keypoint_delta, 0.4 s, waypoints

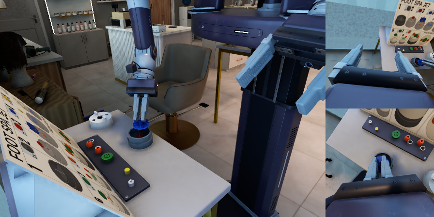R -90 340 599, -11 77 -63, -99 -1 16, 14. L 157 131 301, -68 64 -35, -49 -5 87, 94. Base. Camera 1281, -2 46 89, 100 5 0

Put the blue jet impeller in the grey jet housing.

R494504491495500500505500499 L500500500 B500500500
